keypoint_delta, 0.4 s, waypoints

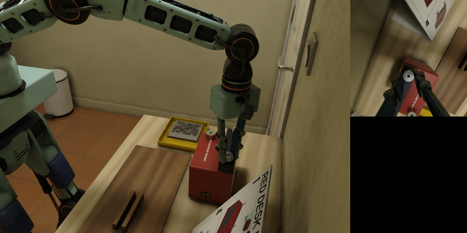R 136 484 608, 1 100 0, -93 1 -38, 24. Base. Camera 660, 0 53 85, 100 0 0

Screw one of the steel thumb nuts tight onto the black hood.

R499501500490500467511500531 B500500500
